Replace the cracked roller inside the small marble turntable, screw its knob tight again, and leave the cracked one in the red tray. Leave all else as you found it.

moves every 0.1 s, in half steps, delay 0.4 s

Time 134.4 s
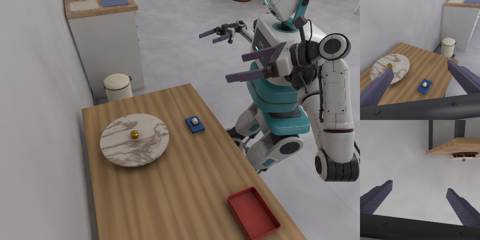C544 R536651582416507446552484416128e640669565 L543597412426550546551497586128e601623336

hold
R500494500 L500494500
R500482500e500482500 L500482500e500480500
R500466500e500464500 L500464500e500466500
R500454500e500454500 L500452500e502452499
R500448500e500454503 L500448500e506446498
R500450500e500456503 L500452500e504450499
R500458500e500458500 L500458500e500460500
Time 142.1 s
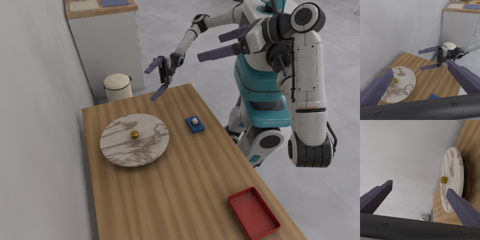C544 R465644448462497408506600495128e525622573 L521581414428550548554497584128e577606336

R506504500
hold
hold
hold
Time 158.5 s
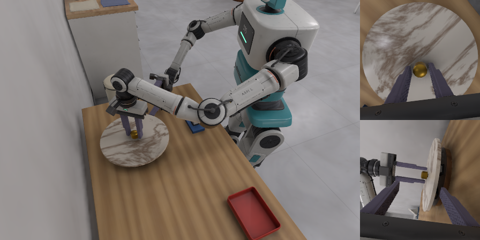C544 R464664438468501405500600501096e519626558 L451670401500600500407500538041e521617379

L500500500498620501500
L500500500500620500500
L500500500502618499500
L500500500500618500500
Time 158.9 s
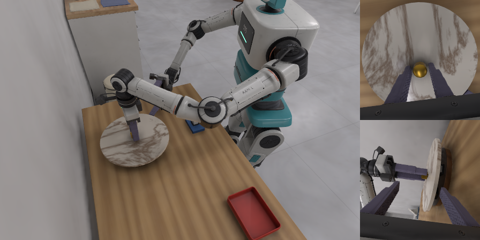C544 R464664438468501405500600501096e519626558 L451670401500600500482500598041e521614377

L500500500500618500500
L500500500500620500500
L499500498500620500500
L500498500500618500500e502500499
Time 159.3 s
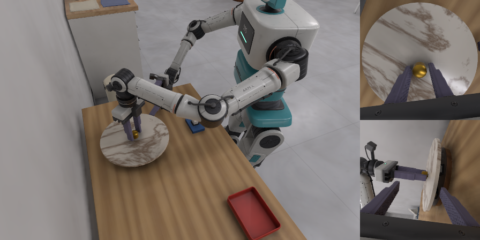C544 R464664438468501405500600501096e519626558 L451670401500600500565500576041e521612375

L501500502500618500500
L501502502500608500500
L499500498500588500500
L500500500500558500460
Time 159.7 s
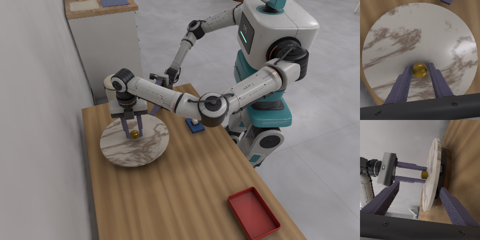C544 R464664438468501405500600501096e519626558 L451670401500600500600500496041e521610375

L500500500500526500500
hold
hold
L500498500
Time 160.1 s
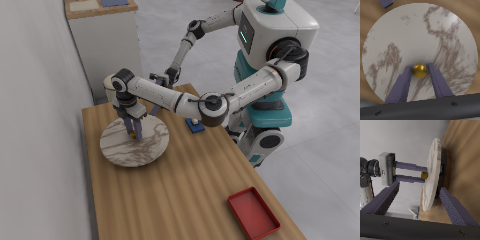C544 R464664438468501405500600501096e519626558 L451670401500600500572500431041e521609374

hold
L500498500500484500500
L500498500500458500500
L500498500500428500500
L500498500500402500500
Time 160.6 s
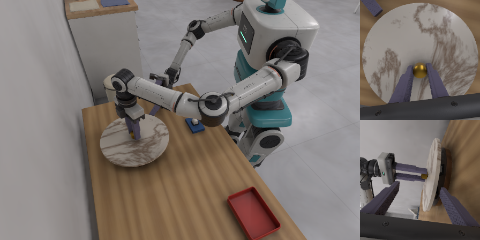C544 R464664438468501405500600501096e519626558 L451671401500600500568500426031e521609374

L500498500500386500500
L500498500502382499500
L502498499502380499500
L502498499500380500500
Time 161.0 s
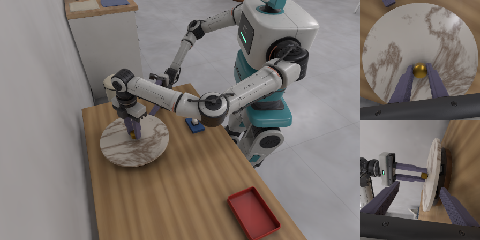C544 R464664438468501405500600501096e519626558 L451671401500600500591500458031e521610374

L502498499500382500500
L502498499502382499500e501516507
L502498499502380499500
L503498500502380499500
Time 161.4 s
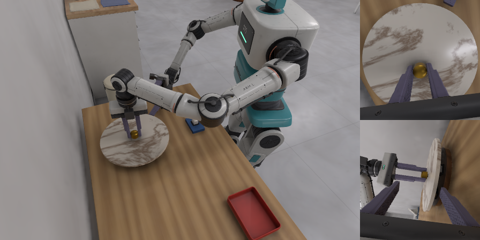C544 R464664438468501405500600501096e519626558 L451670401500600500594500533031e521611375

L503498500502380499500
L503498500502380499500
L503498500502382499500
L503498500502382499500
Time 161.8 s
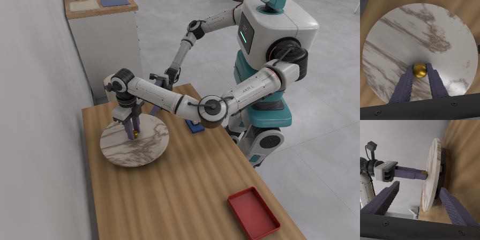C544 R464664438468501405500600501096e519626558 L451670401500600500522500597031e521614376

L503498500502380499500
L501498502502380499500
L501498502500382500500e500516513
L501498502500382500500
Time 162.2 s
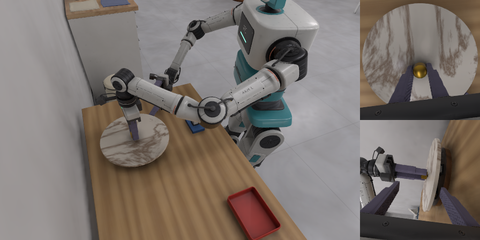C544 R464664438468501405500600501096e519626558 L451670401500600499438500579031e521616378

L501498502500380500500
L501498502501380502500
L501498502501392502500
L500498500500414500500
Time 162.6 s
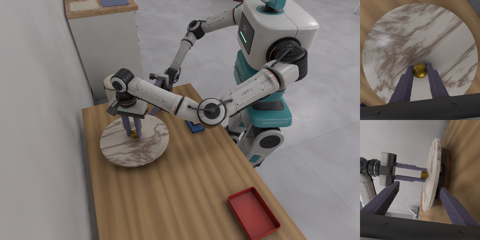C544 R464664438468501405500600501096e519626558 L451670401500600500400500502031e521619380

L500498500500444500500
L500498500500474500500
hold
hold
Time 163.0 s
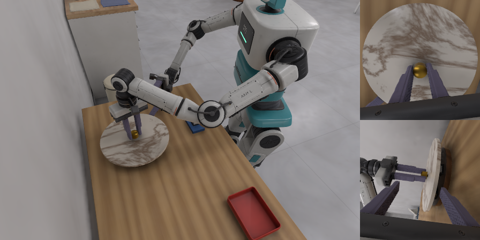C544 R464664438468501405500600501096e519626558 L451670401500600500431500427031e522622382

hold
hold
hold
L500496500
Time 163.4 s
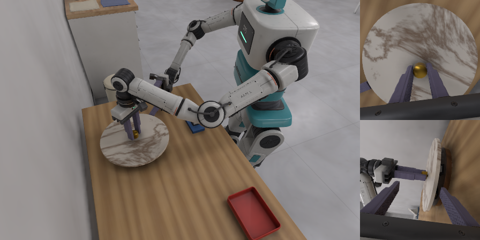C544 R464664438468501405500600501096e519626558 L451670401500600500446500416031e522622382

hold
hold
L500496500500500500510
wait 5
L501502502500516500500
L501502502500542500500
L500500500500572500500e500496494
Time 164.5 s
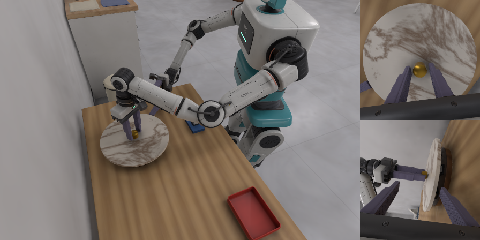C544 R464664438468501405500600501096e519626558 L451670401500600500446500416041e521622382

L500500500500598500500
L500500500500614500500
L499498498500618500500
L500500500500618500500
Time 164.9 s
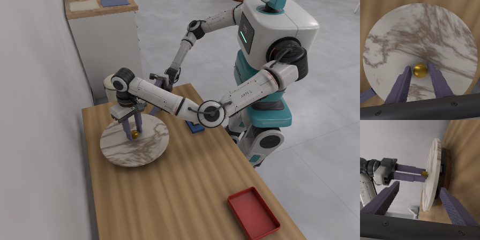C544 R464664438468501405500600501096e519626558 L452670401500600500423500436041e521621382

L500500500501620502500
L500500500500620500500
L500498500500618500500
L500498500500618500500
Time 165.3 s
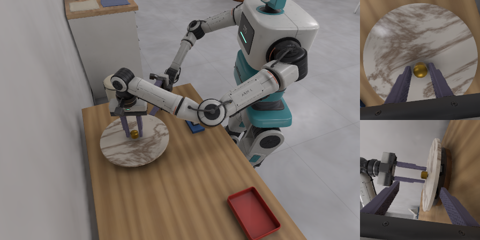C544 R464664438468501405500600501096e519627558 L451670401500600500401500517041e521618379

L500500500500620500500e502494496
L500500500501620502500
L500502500500618500500
L500500500500618500500
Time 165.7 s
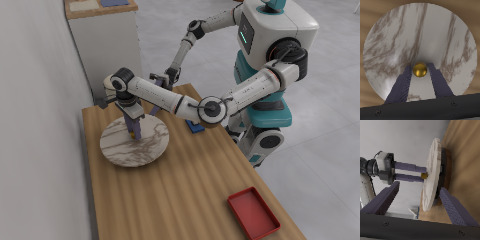C544 R464664438468501405500600501096e519627558 L452670401500600500451500587041e521615377

L500500500500620500500
L500498500501620502500
L500498500500618500500
L500500500500618500500
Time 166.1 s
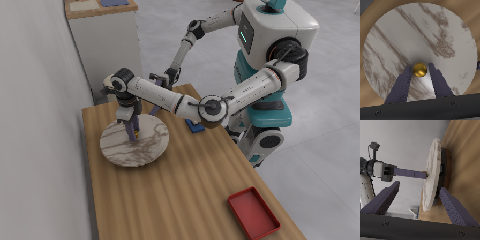C544 R464664438468501405500600501096e519626558 L452670401500600500538500593041e521613376

L498500501500618500500
L500500500500618500500
L500500500500620500500
L500500500500608500500e502500499
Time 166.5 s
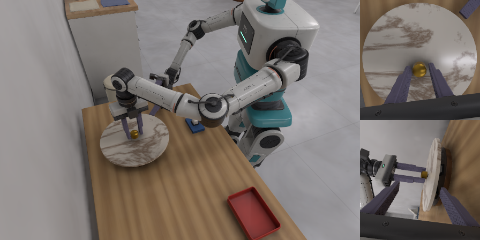C544 R464664438468501405500600501096e519626558 L452670401500600500592500539041e521611375

L500500500500586500500
L501502502500558500460
L500498500500526500500
L500500500
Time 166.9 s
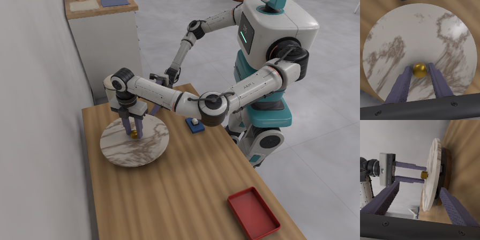C544 R464664438468501405500600501096e519627558 L451670401500600500584500446041e521609374

hold
hold
hold
L500500500500486500500
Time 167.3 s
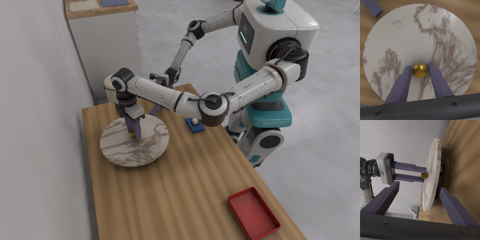C544 R464664438468501405500600501096e519627559 L451670401500600500567500426032e521608374

L500500500500458500500
L500500500500428500500
L500500500500402500500
L502500499500386500500
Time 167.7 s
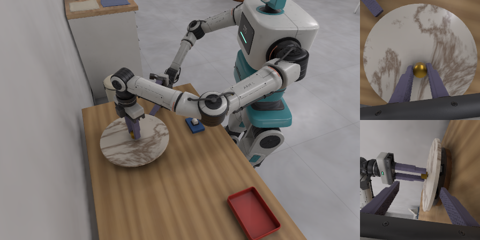C544 R464664438468501405500600501096e519627559 L451670401500600500568500427031e521609374

L502500499500382500500
L502500499500382500500
L502500499502380499500
L502500499502380499500
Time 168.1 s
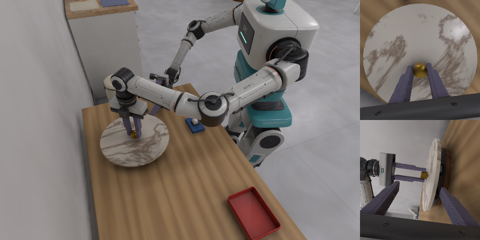C544 R464664438468501405500600501096e519627559 L451670401500600500599500489031e521610374

L502500499500380500500e501516507
L503500500502380499500
L503500500502380499500
L503500500502382499500
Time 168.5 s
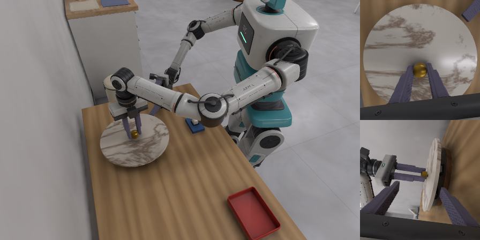C544 R464664438468501405500600501096e519627558 L451670401500600500571500570031e521611375

L503500500502382499500
L503500500502380499500
L503500500502380499500
L503500500502382499500
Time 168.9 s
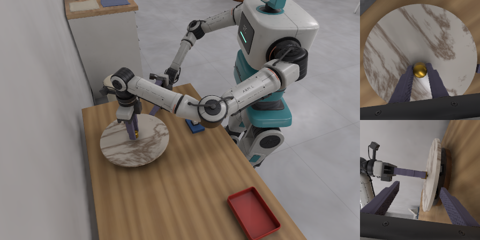C544 R464664438468501405500600501096e519626558 L451670401500600500490500599031e521614377

L503500500503382500500e502520509
L503500500503380500500
L501500502500380500500
L501500502500382500500
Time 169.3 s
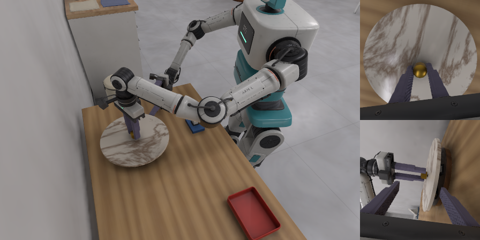C544 R464664438468501405500600501096e519626558 L451670401500600499416500555031e521616378

R500500500 L501500502500382500500
L501500502500392500500
L501500502500412500500
L500500500500442500500
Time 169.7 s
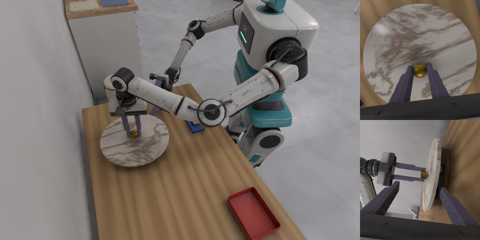C544 R464664438468501405500600501096e519626558 L451669401500600500405500469031e521619380

hold
L500500500500494500500
hold
hold
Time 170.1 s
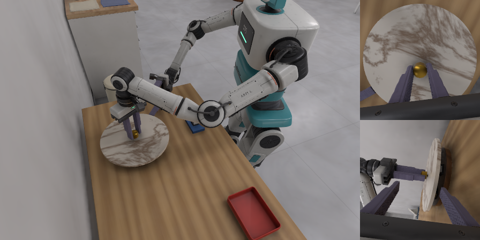C544 R464664438468501405500600501096e519626558 L451669401500600500443500418031e521621382

L500500500500500500510
hold
hold
hold
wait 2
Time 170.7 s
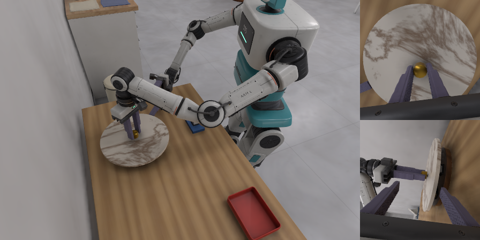C544 R464664438468501405500600501096e519626558 L451669401500600500445500416031e521622382

L500500500500516500500
L500500500500542500500
L500500500500572500500
L500500500500598500500
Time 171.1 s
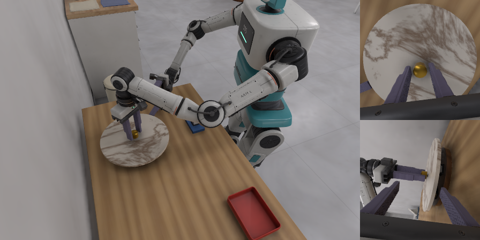C544 R464664438468501405500600501096e519626558 L451669401500600500445500416041e521622382

L500500500500614500500e501492492
L500500500500618500500
L498500501500618500500
L500498500501620502500
